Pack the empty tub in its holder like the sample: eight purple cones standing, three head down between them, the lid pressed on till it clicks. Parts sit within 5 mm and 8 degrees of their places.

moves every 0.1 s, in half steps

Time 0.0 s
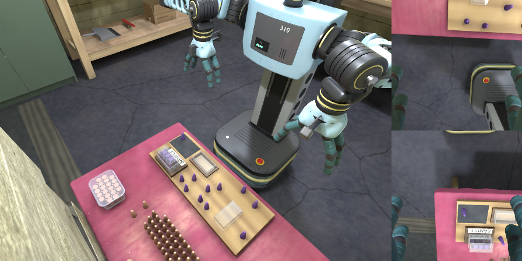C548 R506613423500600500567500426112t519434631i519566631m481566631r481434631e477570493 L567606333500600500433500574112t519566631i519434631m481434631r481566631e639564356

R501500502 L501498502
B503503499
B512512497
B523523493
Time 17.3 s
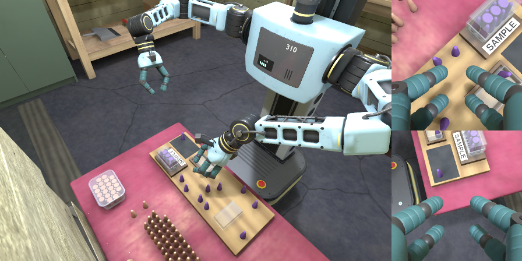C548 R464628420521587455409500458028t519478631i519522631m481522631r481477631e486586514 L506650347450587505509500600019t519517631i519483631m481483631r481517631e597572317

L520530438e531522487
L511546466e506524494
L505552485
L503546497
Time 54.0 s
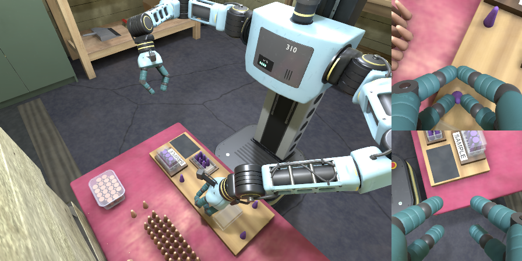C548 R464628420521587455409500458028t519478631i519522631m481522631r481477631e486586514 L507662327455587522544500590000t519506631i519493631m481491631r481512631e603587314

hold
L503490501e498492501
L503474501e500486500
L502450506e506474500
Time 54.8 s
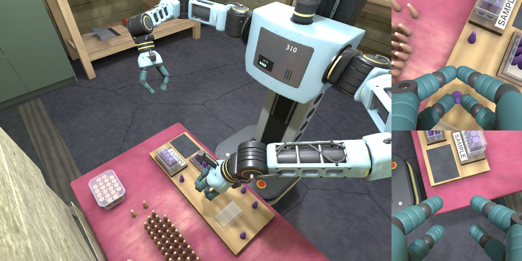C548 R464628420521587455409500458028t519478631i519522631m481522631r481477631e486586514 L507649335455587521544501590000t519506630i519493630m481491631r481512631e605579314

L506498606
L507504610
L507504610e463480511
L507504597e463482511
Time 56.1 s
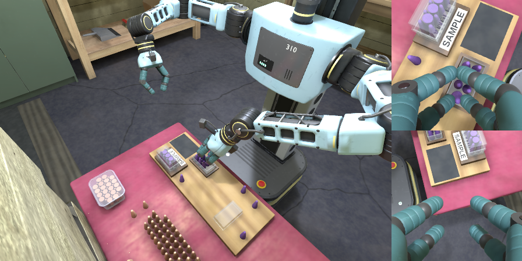C548 R464628420521587455409500458028t519478631i519522631m481522631r481477631e486586514 L508650363455587522544500590000t519506630i519493630m481491631r481512631e596574317

L499536498
L501542496
L502542495
L502534495
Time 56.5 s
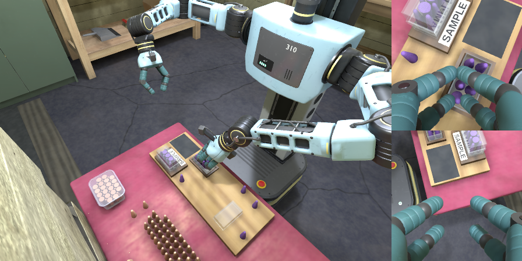C548 R464628420521587455409500458028t519478631i519522631m481522631r481477631e486586514 L508657362455587522544500590000t519506630i519493630m481491631r481512631e594578317

L501524496
L501512497
hold
hold
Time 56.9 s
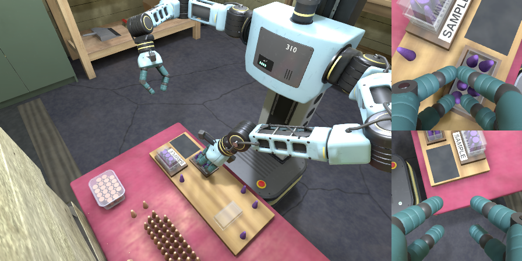C548 R464628420521587455409500458028t519478631i519522631m481522631r481477631e486586514 L508661361455587522544500590000t519506630i519493630m481491631r481512631e594580317

hold
Lm500505498
Lt500501500i500500499m500502499r500497499
Lt500507500i500494500m500496500r500502499
Lt500510501i500490501m500492500r500505500
Lm500492500r500506500
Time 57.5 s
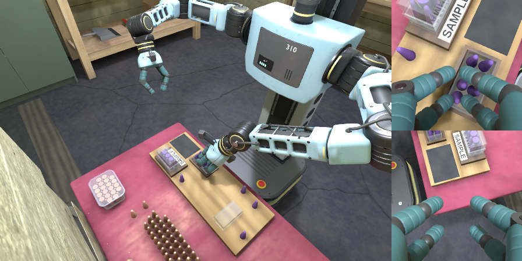C548 R464628420521587455409500458028t519478631i519522631m481522631r481477631e486586514 L508661361455587522544500590007t519512631i519489630m481488631r481513631e594580317

Lt500505500r500504500
Lt500502500m500498500r500502500
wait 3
L502498499
L502490499e497490503
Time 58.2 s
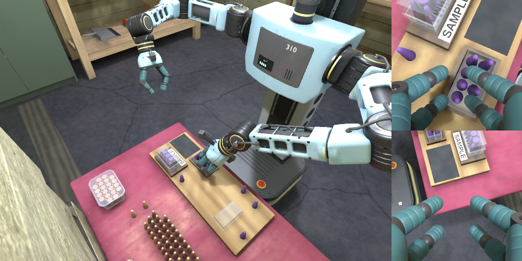C548 R464628420521587455409500458028t519478631i519522631m481522631r481477631e486586514 L508661361455587522544500590018t519517631i519483631m481483631r481517631e594580317

L502478499
L502460499500496500500
L499448498500490500500
L487446494500476500500
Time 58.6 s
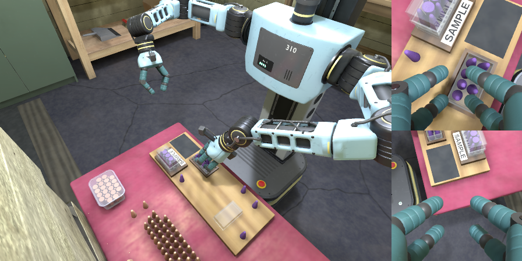C548 R464628420521587455409500458028t519478631i519522631m481522631r481477631e486586514 L508655361455587521542500591018t519517631i519483631m481483631r481517631e595576317

L474456488500464500500
L461472480500456500500
L451488475500454500500e461488516
L447498470501454502500e450494522
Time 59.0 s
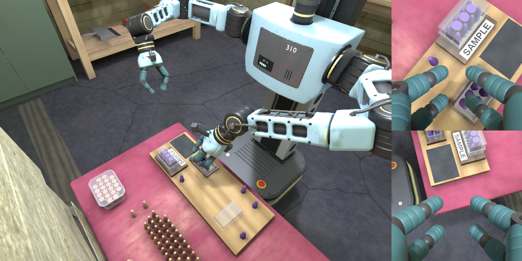C548 R464628420521587455409500458028t519478631i519522631m481522631r481477631e486586513 L502649358451587509519500598018t519517631i519483631m481483631r481517631e591573319

L445502471499454503500
L445504471498454501500
L446504472498454501500
L452514472500454500500
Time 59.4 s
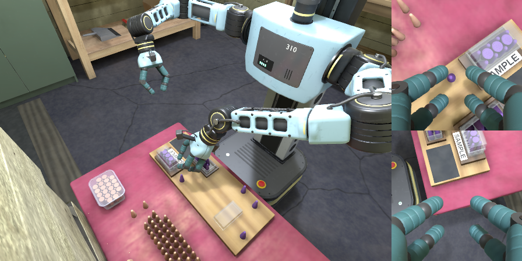C548 R464628420521587455409500458028t519478631i519522631m481522631r481477631e486586514 L491650352451587495490500600018t519517631i519483631m481483631r481517631e582573324

L460526478499456503500
L476544485499466503500
L489552493499480503500
L499550498e485538505
